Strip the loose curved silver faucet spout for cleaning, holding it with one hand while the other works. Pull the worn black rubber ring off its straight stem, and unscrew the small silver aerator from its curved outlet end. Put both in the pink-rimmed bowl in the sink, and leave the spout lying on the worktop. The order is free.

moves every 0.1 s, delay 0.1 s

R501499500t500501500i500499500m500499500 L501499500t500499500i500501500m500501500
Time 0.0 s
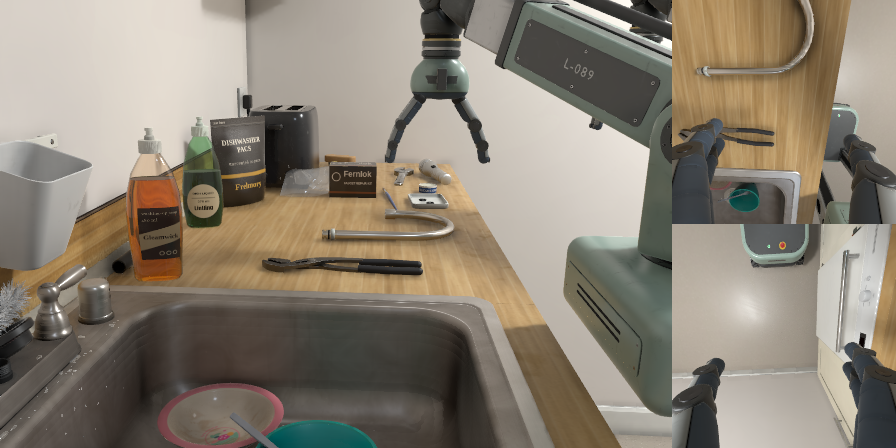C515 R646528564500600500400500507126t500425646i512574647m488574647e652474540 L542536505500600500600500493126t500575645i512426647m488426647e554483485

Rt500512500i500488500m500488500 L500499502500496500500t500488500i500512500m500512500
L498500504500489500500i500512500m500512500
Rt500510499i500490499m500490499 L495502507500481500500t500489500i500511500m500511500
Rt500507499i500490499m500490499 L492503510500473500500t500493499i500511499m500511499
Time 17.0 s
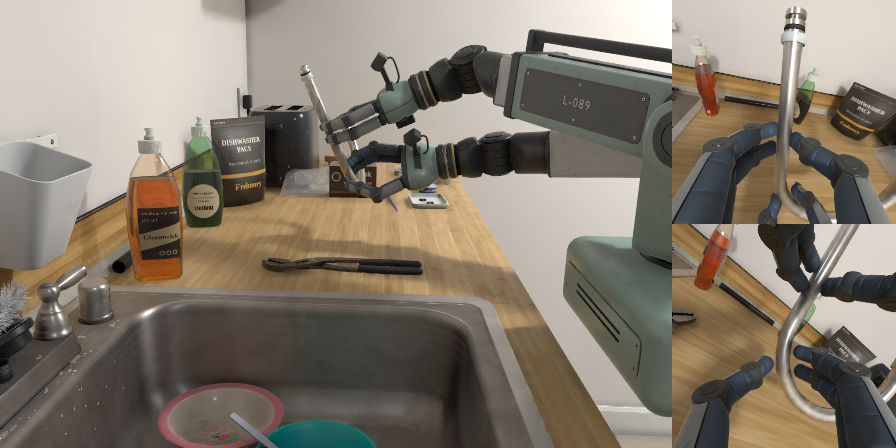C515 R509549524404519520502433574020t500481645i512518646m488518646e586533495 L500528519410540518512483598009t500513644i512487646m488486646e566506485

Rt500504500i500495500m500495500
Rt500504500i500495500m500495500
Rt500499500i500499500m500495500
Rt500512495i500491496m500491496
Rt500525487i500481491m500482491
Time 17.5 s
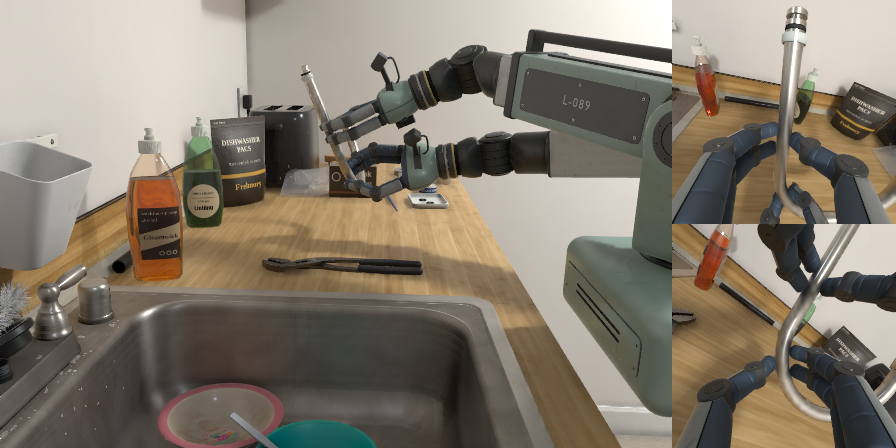C515 R509549524404519520502433574014t500483646i512514647m488513647e586533495 L500528519410540518512483598009t500513644i512487646m488486646e566506485

Rt500534479i500473486m500475486
hold
Rm500475486
Rt500531481
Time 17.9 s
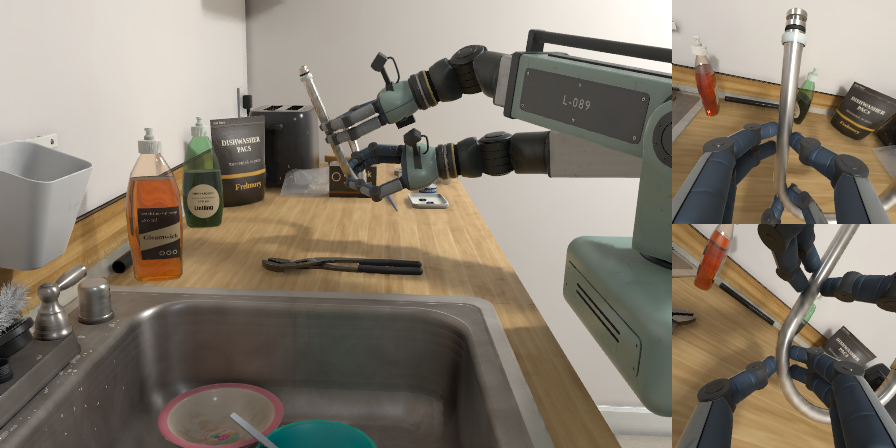C515 R509549524404519520502433574009t500486644i512513646m488512646e586533495 L500528519410540518512483598009t500513644i512487646m488486646e566506485

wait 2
Lt500477488i500515494m500516493
Lt500491498i500503501m500504500
Lt500523508i500476507m500476507
Lt500547506i500455505m500456505
L501499499t500552502i500452501m500453501
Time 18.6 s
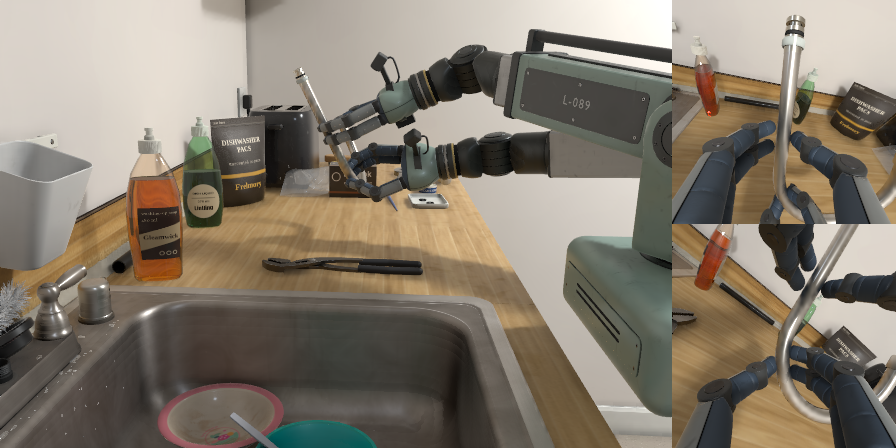C515 R509549524404519520502433574009t500486644i512513646m488512646e586534495 L500528519410540518512482598029t500522650i512476651m488475651e566506485

Lt500540495i500468497m500470497
Lt500523493i500476494m500477494
hold
Li500491497m500490497
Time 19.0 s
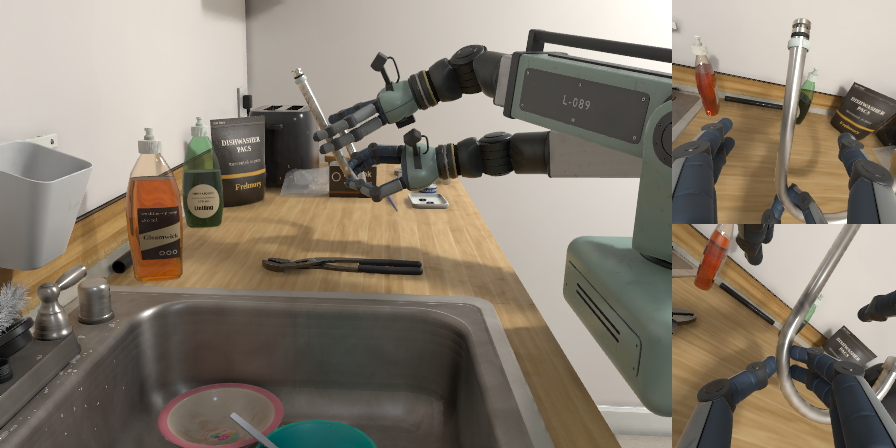C515 R509549524404519520502433574009t500486644i512513646m488512646e586534495 L500528518410540518512482598122t500572647i512432649m488433649e566506485

L502495499t500490500i500509499m500509499
L504489498t500484500
L506480496i500510499m500511499
L508473495t500492499i500509499m500510499
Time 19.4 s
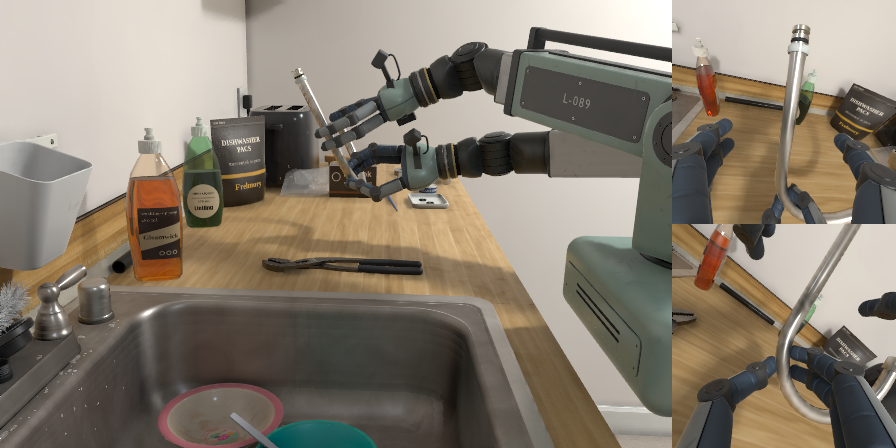C515 R509549524404519520502433574009t500486644i512513646m488512646e586533495 L500526518410540518512482598107t500562646i512437647m488438647e566505485

L508468495499502500500t500496499i500510499m500511499
L506467495498506500500t500496500i500511500m500512500
Ri500472486 L500468497497510499500t500495500i500512500m500513498
L493469499496515498500t500493500i500512495m500513492
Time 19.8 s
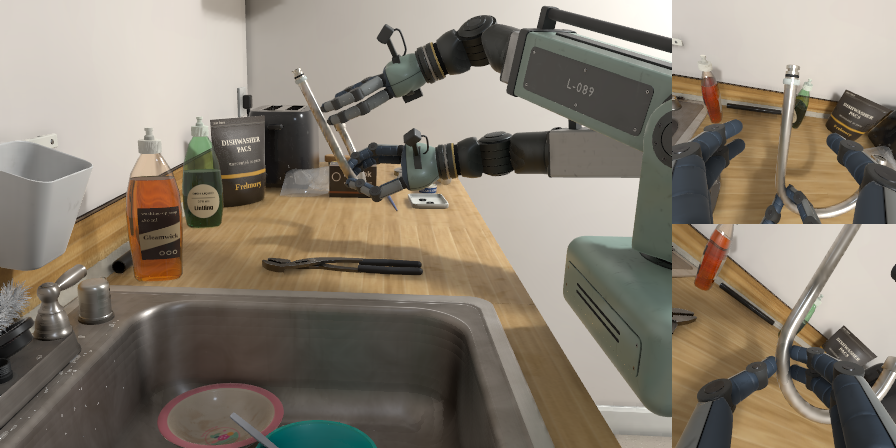C515 R509549524404519520502433574009t500486644i512513646m488512646e586533495 L502516517411541521515483597088t500555646i512449647m488451646e567498483

L487468499495519498500t500492500i500512492m500513488
L485467495495522498500t500492499i500514485m500512487
R502499500502499500500 L484466488494523498500t500492495i500512488m500511491
R504501500504497501500 L485466480494523498500t500491492i500510493m500510496
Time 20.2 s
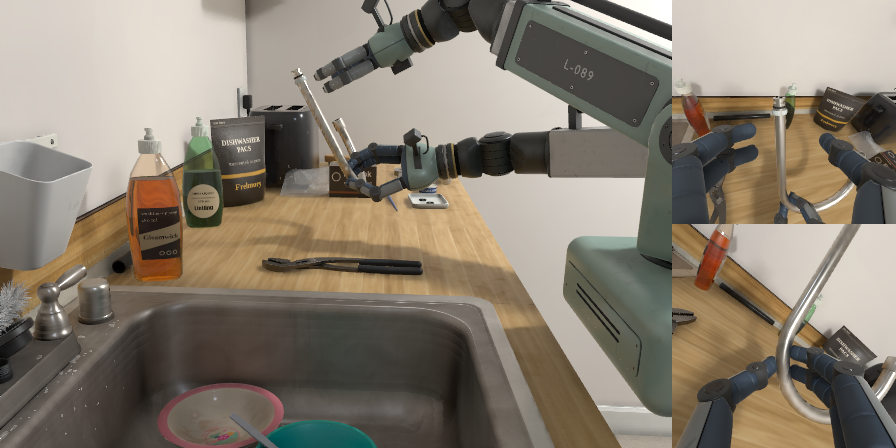C515 R509549524404519520502433574009t500486644i512513646m488512646e586533495 L498506516419545537535488593062t500546645i512467635m488468633e562488475

R507503500507495501500 L486466472494523499500t500490489i500508498
R509505500509493502500 L489468465495523499500t500488488i500506499
R510506499511492502500 L493471459495523499500t500490491
R511507499512492502500 L498475453494523498500t500492496m500501500
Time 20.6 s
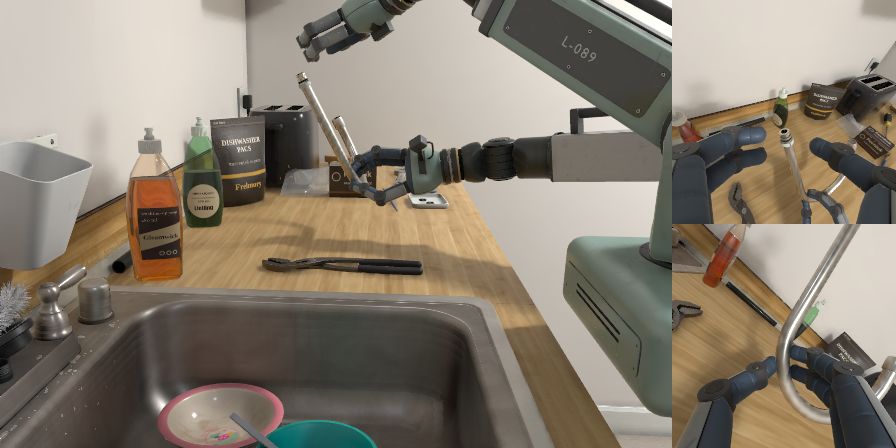C515 R511550524403517515498427569009t500486644i512513646m488512646e588536497 L493496507432550553558493581039t500532632i512476631m488476631e552478461

R511507499513491502500 L503479449494524498500t500494499
R511507500513491502500 L508483447494524498500t500505504
R512507500512491503500 L513490450494524498500t500497500
R511507500512491503500 L516499456494523498500
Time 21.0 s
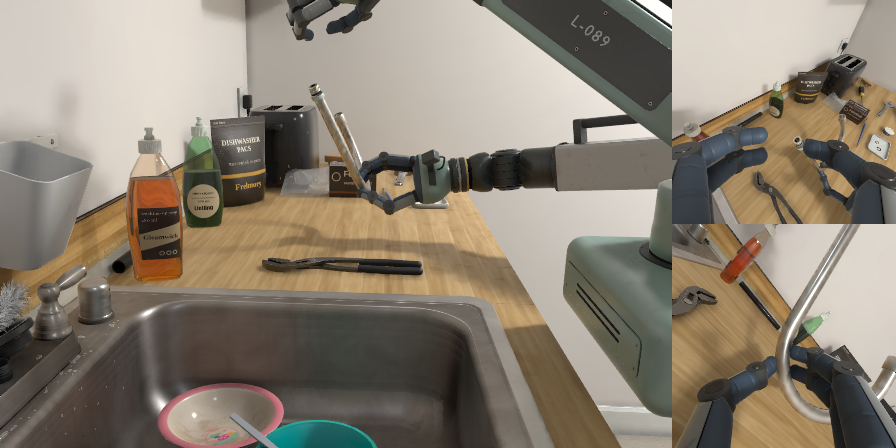C515 R514553523401513508493418557009t500486644i512513646m488512646e592540501 L494489490450556566578496563035t500529631i512477631m488477631e544470443

R511507499512491502500 L518508464494523498500
R511507500512491502500 L519517473494523498500
R511507500512491502500 L519524483494523498500
R511507500512491502500t500530482i500472484m500474486 L520530491494523498500
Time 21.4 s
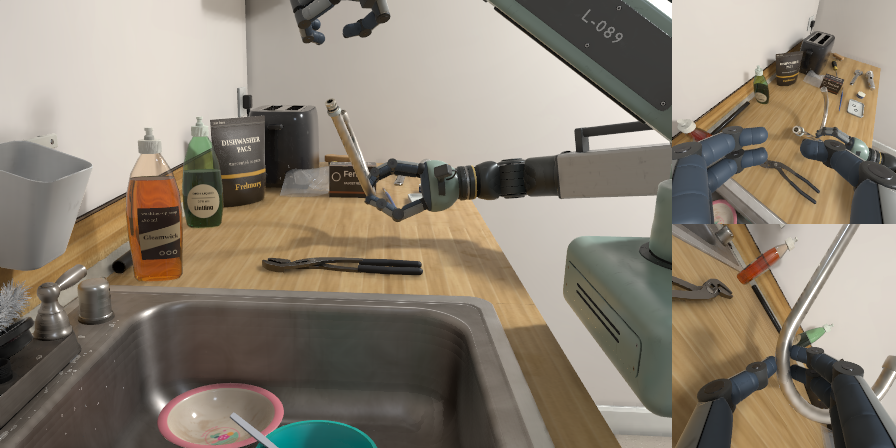C515 R518556523401510499490411544009t500486644i512513646m488512646e595544505 L500493478469561573592498540030t500524630i512477631m488477631e539469429

R510506500512492502500 L520533497494523497500
R509505500510493502500 L522536502494523497500
R506503500 L518535506494523497500
R504501500503497501500 L511531510494523498500
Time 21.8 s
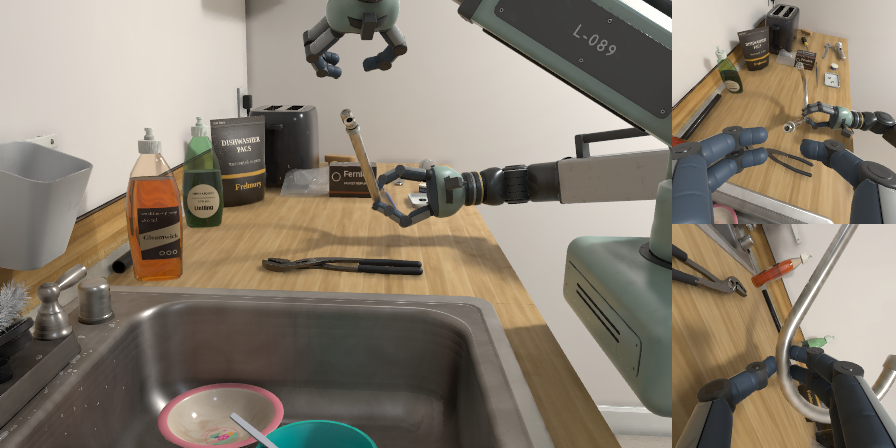C515 R520558522401509491489406532009t500486644i512513646m488512646e597547509 L507504477491567574599497515030t500524630i512477631m488477631e535475427

L502526512493523498500
R502499500501500500500 L496523514493523498500
R501499500 L494519514494521498500
L495516512495517498500
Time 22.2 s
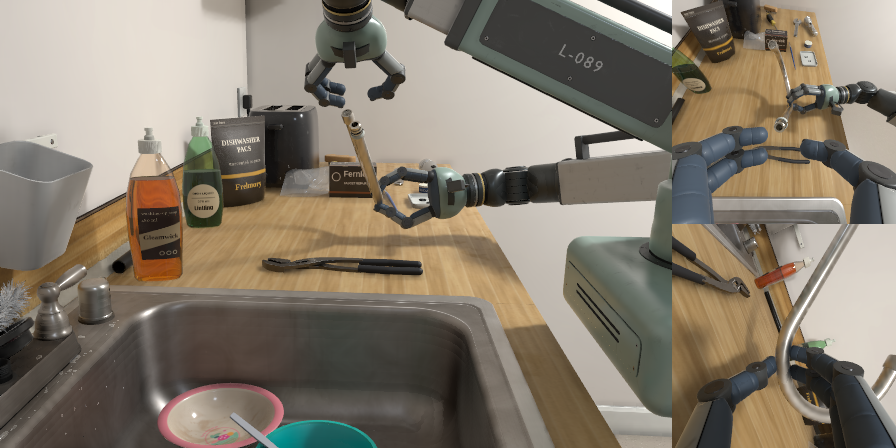C515 R521559522401509490489405530009t500486644i512513646m488512646e597548510 L509514481512572568599494488030t500524630i512477631m488477631e525480432

L497510508497511499500
L499505504498506499500
hold
L502499500500501500500
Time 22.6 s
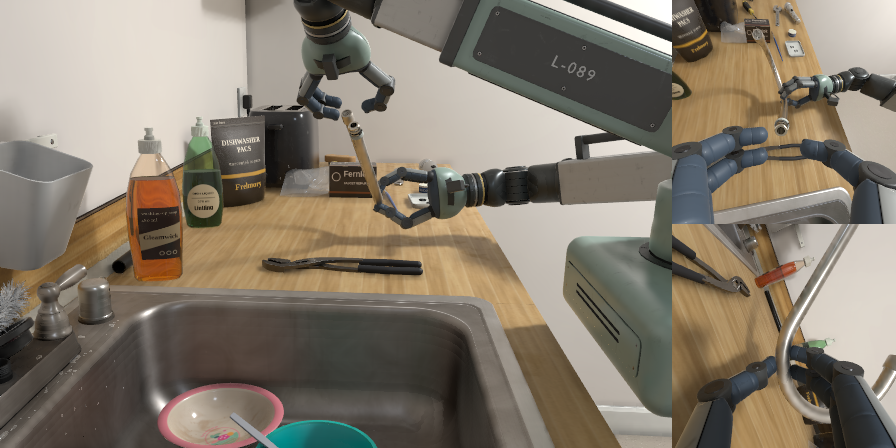C515 R521559522401509490489405530009t500486644i512513646m488512646e597548510 L507518483522574563597492475030t500524630i512477631m488477631e517481437

L502499500
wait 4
R502498500
hold
hold
L502501503t500499499i500501499m500502499
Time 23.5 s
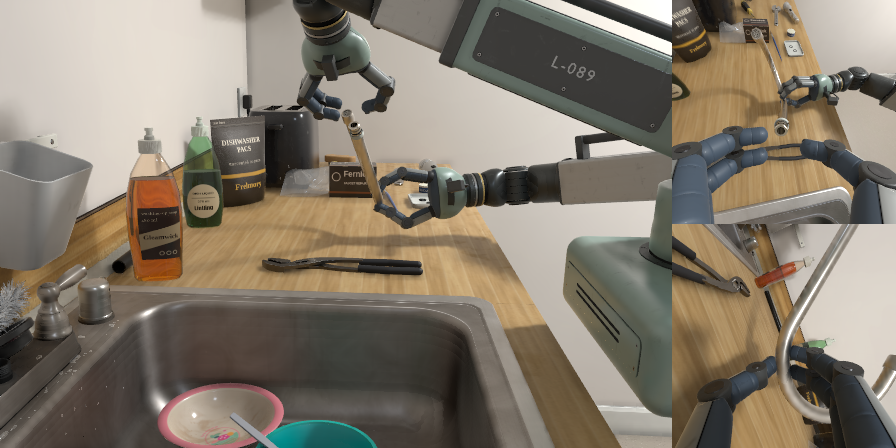C515 R521559522401509490489405530009t500486644i512513646m488512646e598547510 L507518483522574563596492475030t500524630i512477631m488477631e516482438

L502505506499500500500t500494497i500505498m500506498
L503509510499501499500t500498499i500502499m500503499
L503511512t500493497i500506498m500506497
L504511512499501500500t500500501i500501501m500501500
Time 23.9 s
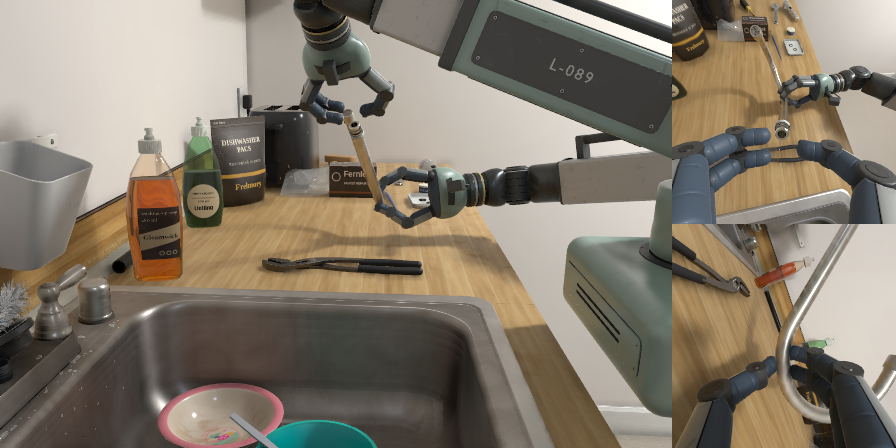C515 R521559522401509490489405530009t500486644i512513646m488512646e598547510 L508520485523574563596491474023t500521628i512479629m488480630e516483439

L504511511t500502502i500499502m500498502
L505510509m500497502
L504508508500500500500
L503505505i500499500m500499500
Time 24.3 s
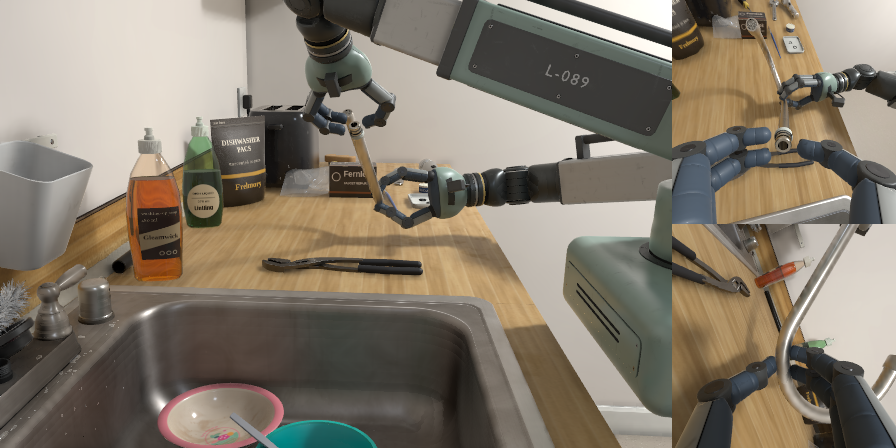C515 R521559522401509490489405530009t500486644i512513646m488512646e598547510 L509524489524575562596491474025t500522629i512480631m488480630e517486443

hold
L502500501
hold
Lt500494500i500505500m500505500
Rt500530483
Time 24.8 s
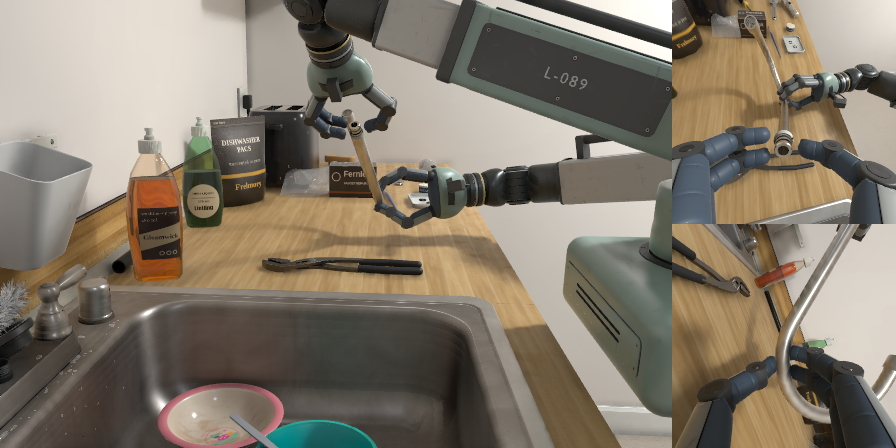C515 R521559522401509490489405530009t500486644i512513646m488512646e598547510 L509525490524575562596491474026t500522630i512479631m488479631e517487444

Li500505500m500505500
Lt500497500i500505500m500505500
Lt500498500i500505500m500505500
Lt500497500i500505500m500505500
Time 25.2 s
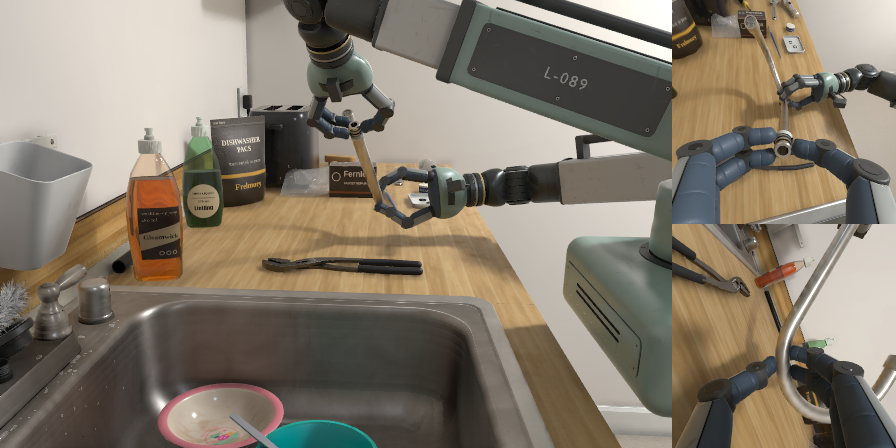C515 R521559522401509490489405530009t500486644i512513646m488512646e598547510 L509525490524575562596491474013t500516630i512485631m488486631e517487444

Lt500497500i500504500m500504500
Lt500501500i500501500m500501500
Lt500494495i500506496m500506496
Lt500486490i500511493m500511493
Lt500482487i500514491m500514491
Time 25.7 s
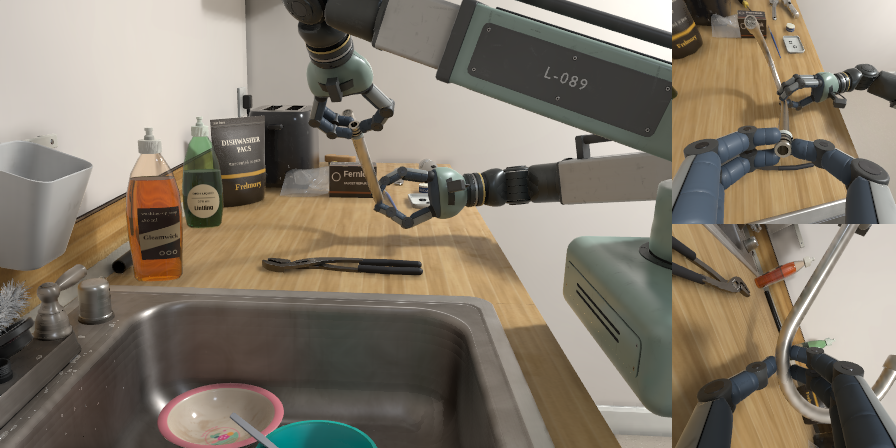C515 R521558522401509490489405530009t500486644i512513646m488512646e598547510 L509526490524575562596491474007t500514629i512489630m488490630e517487444

R501499501 Lt500485490
Lt500486491i500513493m500513493
L501498500t500487492i500512494m500512494
Lt500489493i500511495m500510495
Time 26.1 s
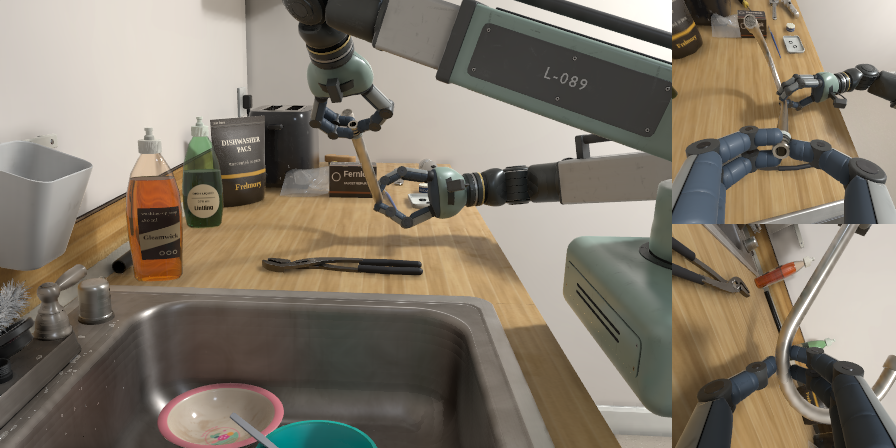C515 R521558522401509490489405530009t500486644i512513646m488512646e598547510 L509526490524575562596491474003t500511628i512491630m488491630e517487444

Lt500490494i500509495m500509495
Lt500492495i500508496m500508496
Lt500493496i500507497m500507497
Lt500494496i500505497m500505497
Lt500499499i500500499m500500499
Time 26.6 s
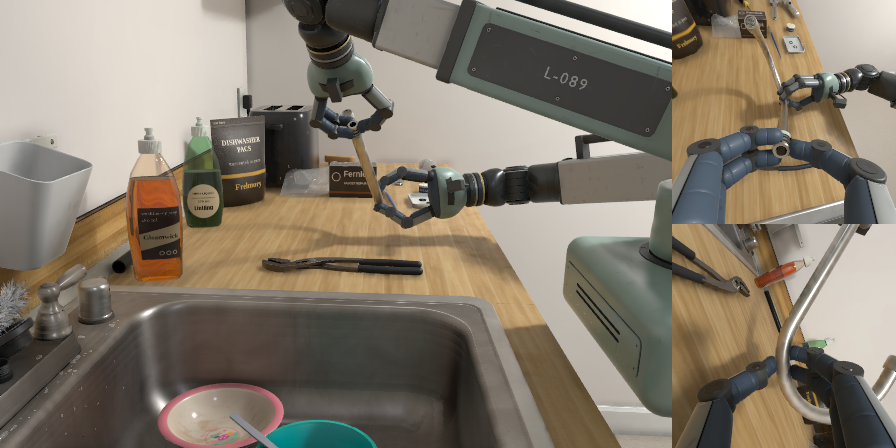C515 R521559522401509490489405530009t500486644i512513646m488512646e598547510 L509526490524575562596491474004t500512629i512491630m488491630e517487444

Lt500505501i500494500m500493500
Lt500507501i500492500m500491500
Lt500507501i500492500m500492500
Lt500504500i500495500
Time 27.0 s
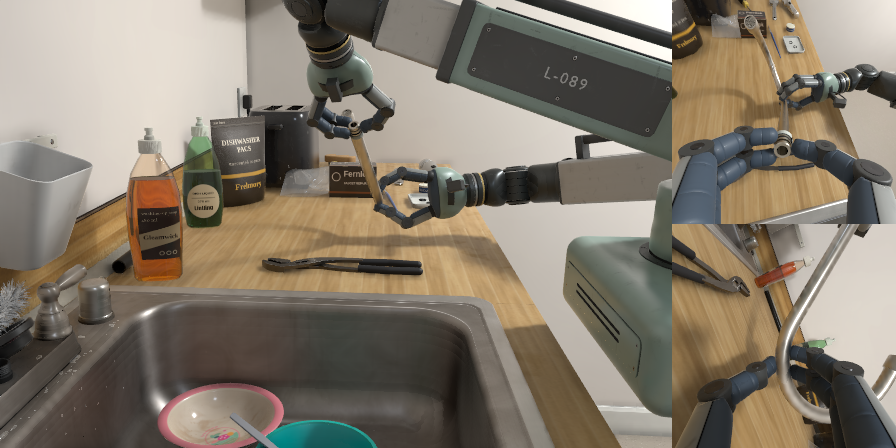C515 R521559522401509490489405530009t500486644i512513646m488512646e598547510 L509525490524575562596491474015t500517629i512485630m488484630e517487444

Lt500501500i500498500m500499500
hold
Li500501500
L502500501
Lt500494500i500505500m500505500
Lt500495500
Li500505500m500505500
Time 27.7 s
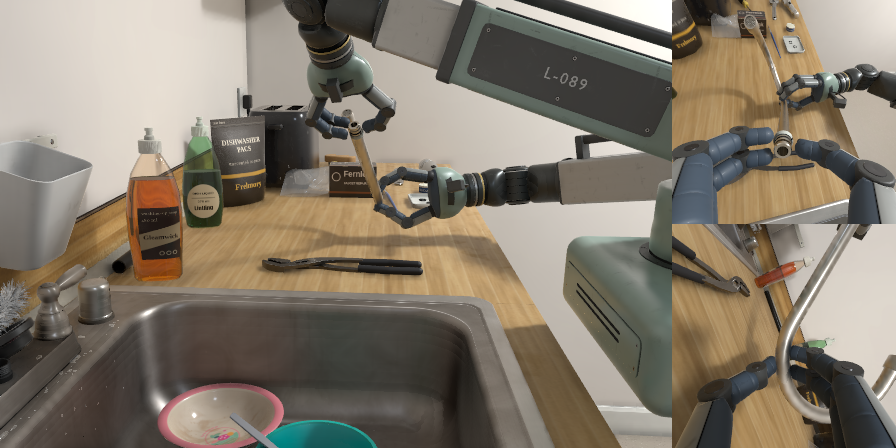C515 R521559522401509490489405530009t500486644i512513646m488512646e598547510 L509526490524575562596491474018t500518630i512483630m488483630e517487444

Lt500497500i500505500m500505500
Lt500497500i500505500m500504500
Lt500498498i500502499m500502499
Lt500491493i500508495m500508495
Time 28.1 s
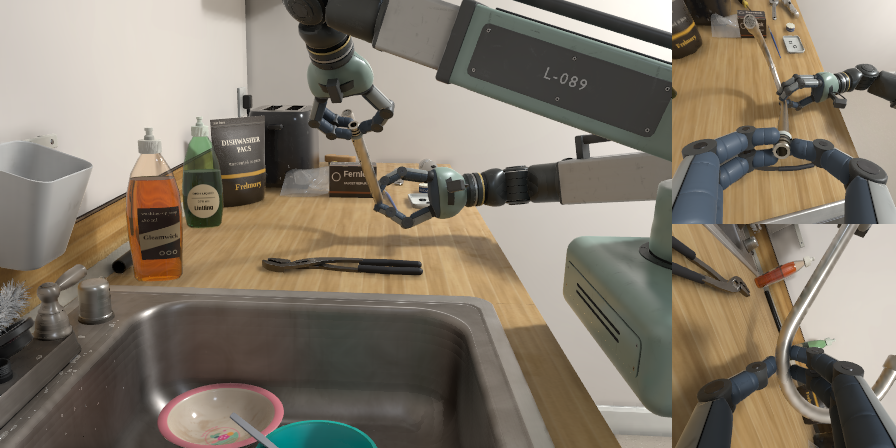C515 R521559522401509490489405530009t500486644i512513646m488512646e598547510 L509526490524575562596491474008t500514630i512488631m488488631e517487444

Rt500529484i500471484 Lt500484487i500513491m500513491
Lt500484488i500514491m500514491
Lt500483489i500515491m500515491
Lt500484490i500515492m500515492
Lt500485490i500514492m500514492
L501499500t500486490m500514492
Lt500487492i500512493m500512493
Lt500488493i500511494m500511494
L501497498t500489493
L500495497i500510494
L500493495t500490494m500510494
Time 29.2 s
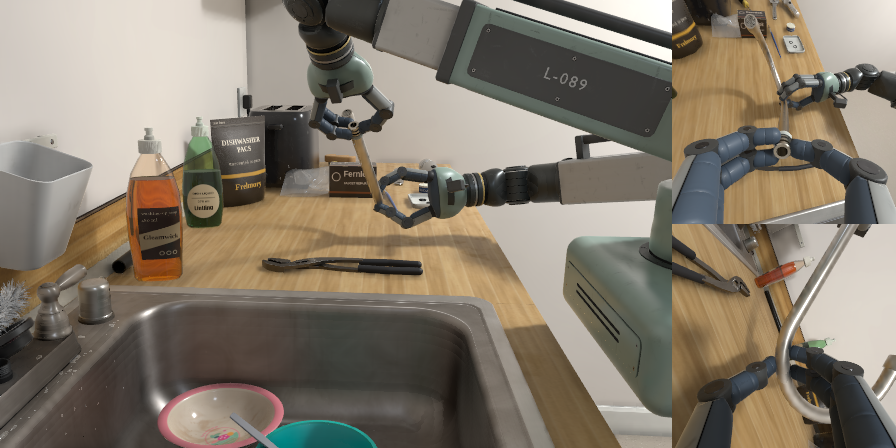C515 R521559522401509490489405530009t500486644i512512646m488512646e598547510 L509526490524575562596491474007t500513629i512489631m488489631e517487444

L499491493
L498489491
L497488490t500491494i500509494
L497487490t500491494i500510494m500510494
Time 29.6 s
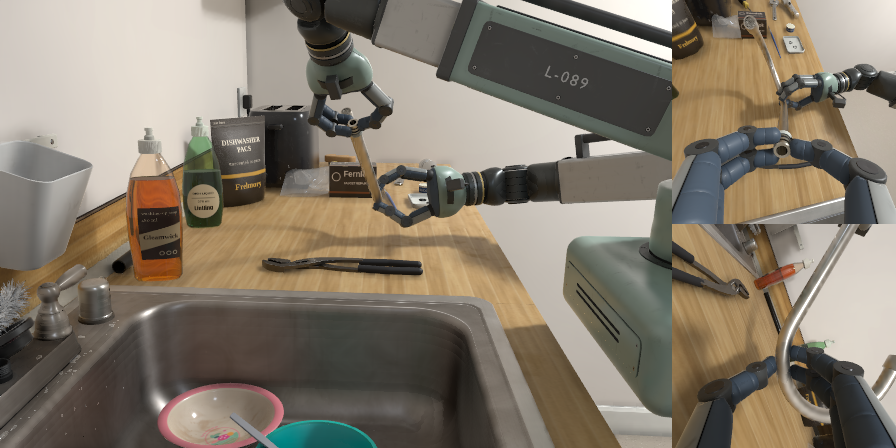C515 R520558521401508489489405530009t500486644i512513646m488512646e597547510 L509524489524575562596491474006t500512629i512489631m488489631e517486443

L497485489t500492495i500510494m500510494
L498487491t500494497i500506498m500506498
L498490493t500497499i500503499m500504499
L499492494t500498499i500502499m500503499
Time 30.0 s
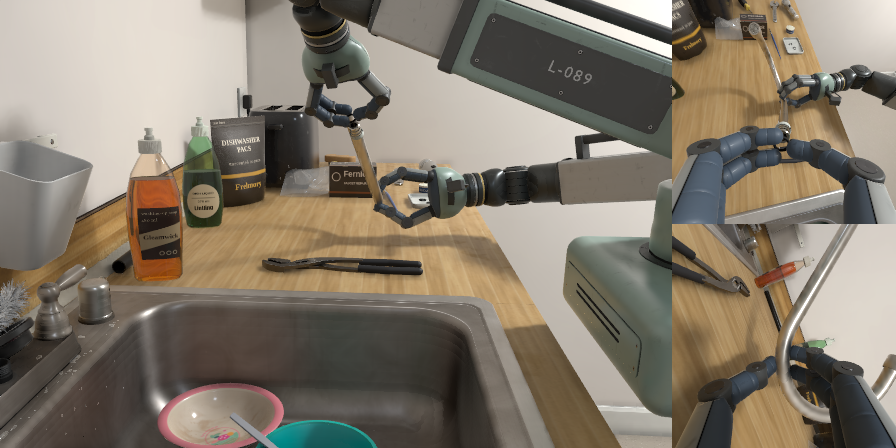C515 R521559522401509490489405530009t500486644i512513646m488512646e598548510 L508520486524575562596491474003t500511629i512491630m488491630e516483440

L499493495
hold
hold
Lt500498499m500502499
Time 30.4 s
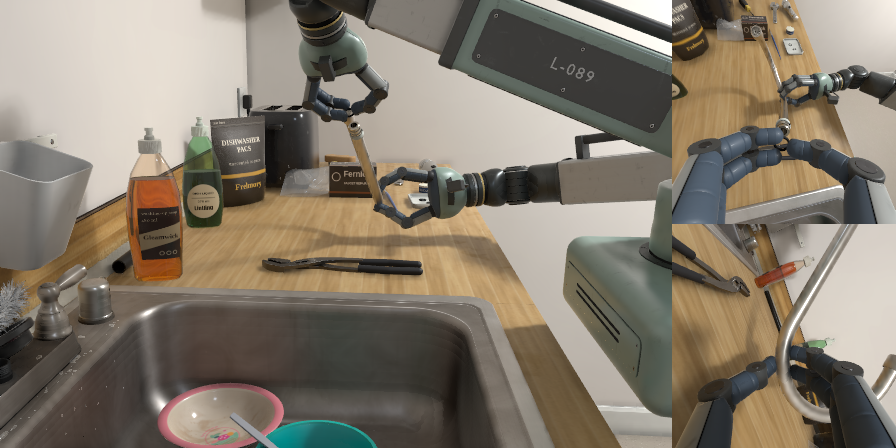C515 R521559522401509490489405530009t500486644i512512646m488512646e598547510 L507518484524575562596491474003t500511629i512491631m488491631e515481439

Lt500499499
Li500501499
Lm500501499
hold
Lm500502499
L502498500t500498499i500502499
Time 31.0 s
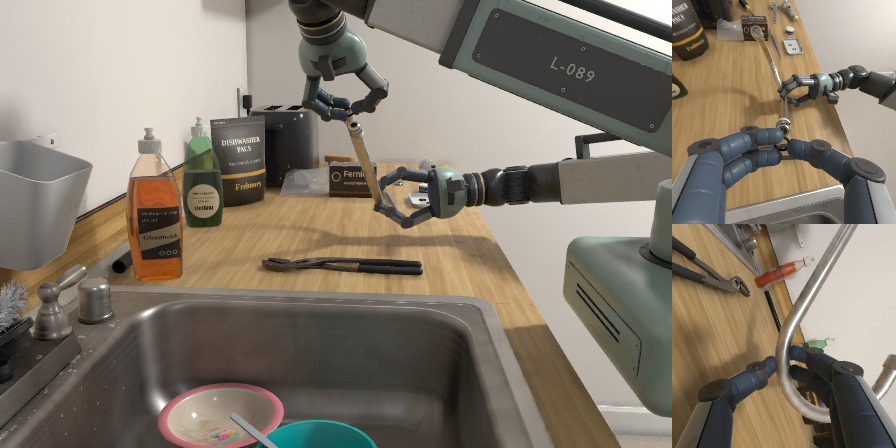C515 R521559522401509490489405530009t500486644i512512646m488512646e598547510 L507518484524575562596491474003t500512629i512491630m488491631e515481439

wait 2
L495496489499506505500
L487494477497512511500
L477493462495518519500
L471494452494522524500
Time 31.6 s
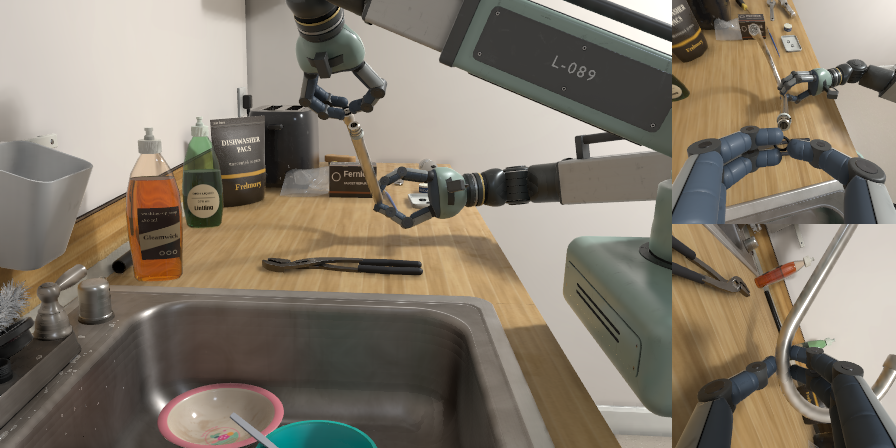C515 R521559522401509490489405530009t500486644i512512646m488512646e598547510 L505518481523577560595495469003t500512629i512491630m488491631e513480437

L468502448493525526500
Ri500471482m500474485 L467510447491526525500
L468521449489528522500
L468528451487529518500
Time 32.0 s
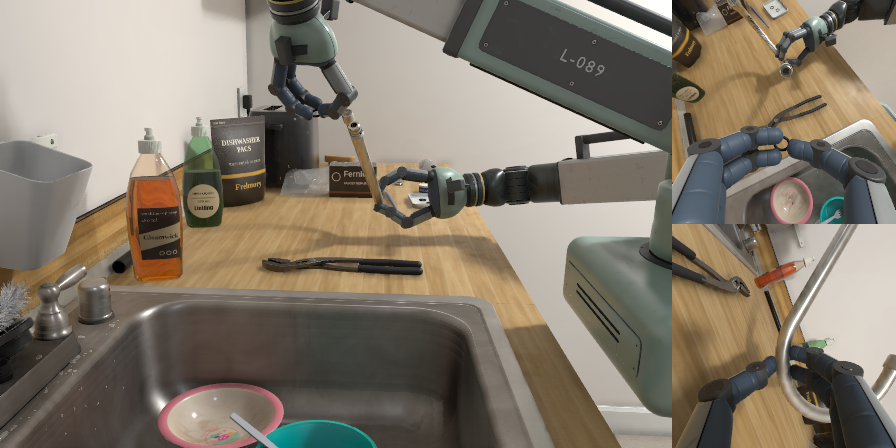C515 R521559522401509490489405530009t500486644i512512646m488512646e598547510 L494518464515586548581517444003t500512629i512491630m488491631e508475430

L468533452486530514500
L467535453485531511500
L468537454486531510500
L469538455487530509500
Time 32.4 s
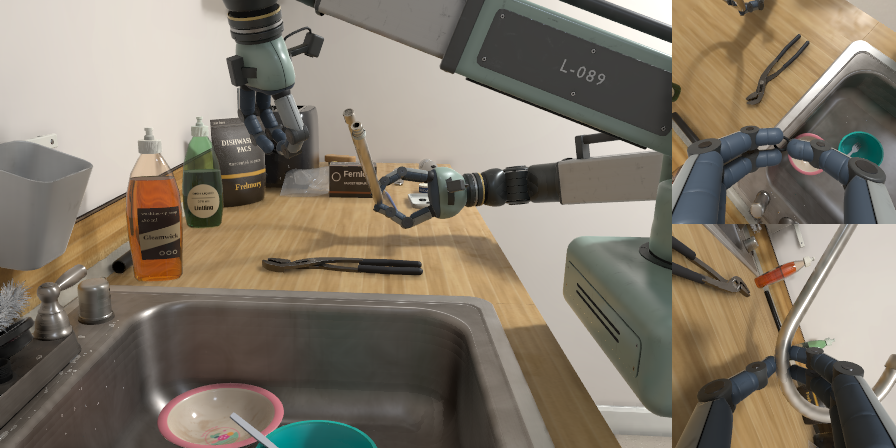C515 R521559522401509490489405530009t500486644i512512646m488512646e598547510 L483529447512595530554519418003t500512629i512491630m488491631e499480425

L473540458488528510500
L476543463490526510500
L481548470491523510500
L485552476492520509500
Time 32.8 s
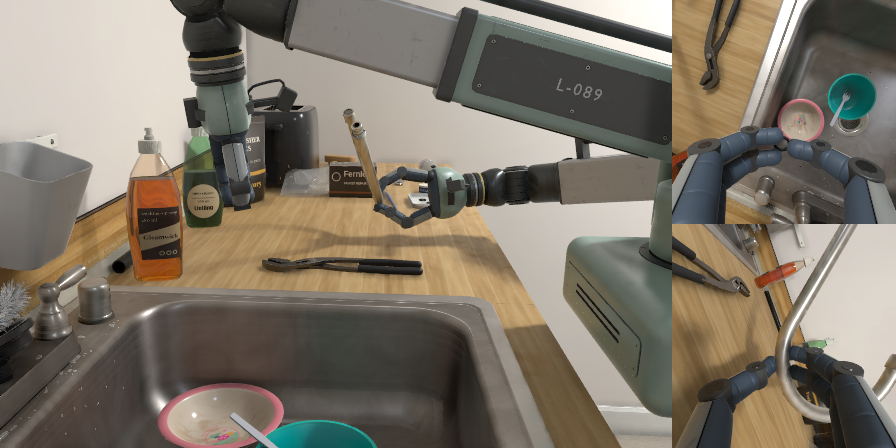C515 R521559522401509490489405530009t500486644i512512646m488512646e598547510 L473543432509599513522511403003t500512629i512491630m488491631e492489421

L490557484494517507500
L494562490495515505500
L498566496496513504500
L500566499496511503500
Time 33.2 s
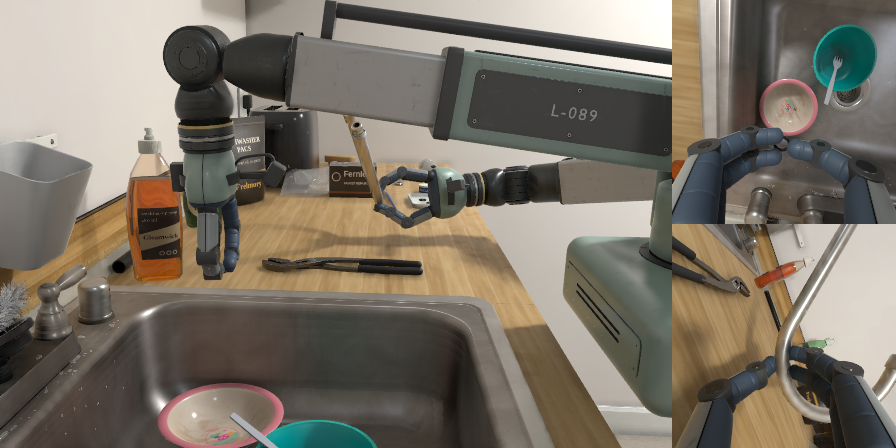C515 R521559522401509490489405530009t500486644i512512646m488512646e598547510 L468563425503600505500505400003t500512629i512491630m488491631e491504420

L502556500497509502500
L502544500498507502500
L502526500
hold
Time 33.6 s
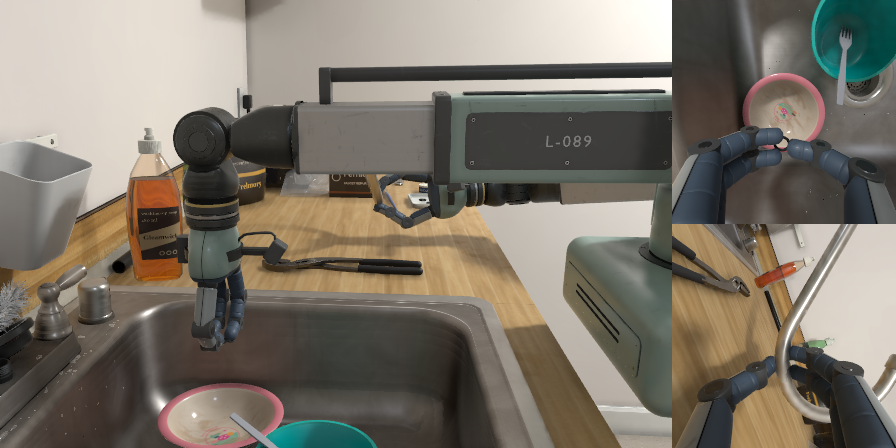C515 R521559522401509490489405530009t500486644i512512646m488512646e598547510 L468583424501600501488501401003t500512629i512491630m488491631e493521421

hold
hold
hold
L499508501
L498519501
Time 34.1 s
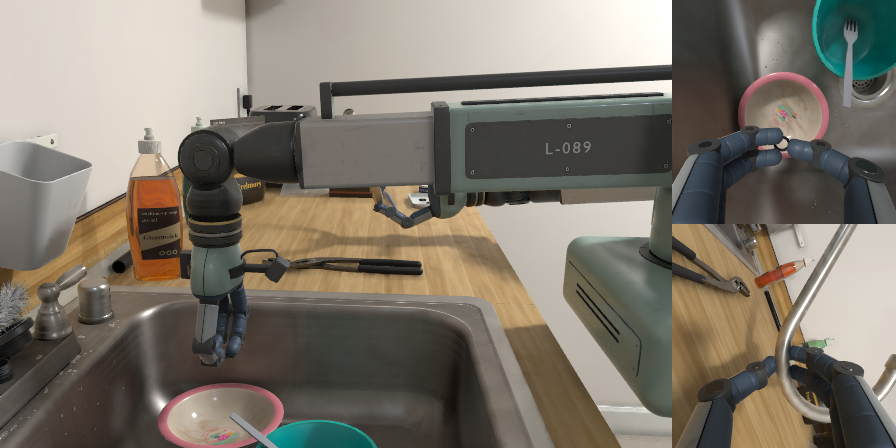C515 R521559522401509490489405530009t500486644i512512646m488512646e598547510 L468586424500600500486500401003t500512629i512491630m488491631e493523422

L496532502
L495539502
L495541502
L496539501499500500500
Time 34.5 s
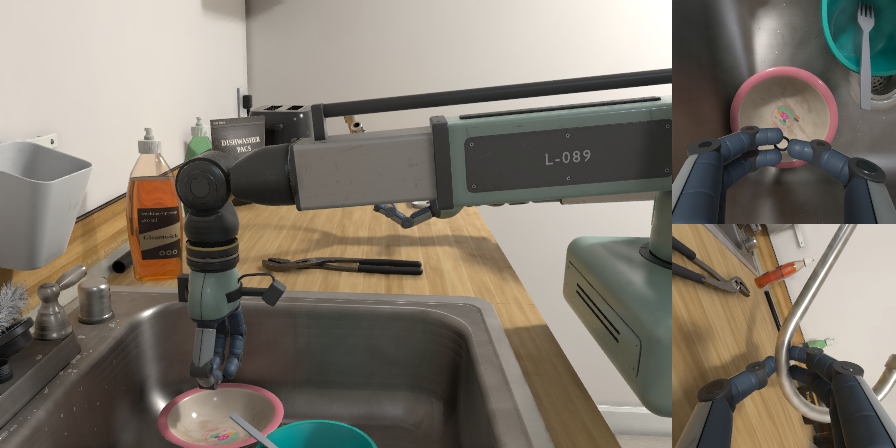C515 R521559522401509490489405530009t500486644i512512646m488512646e598547510 L467595425500600500486500401003t500512629i512491630m488491631e492531422

L498531501
L500524500
L501516500
L501510500
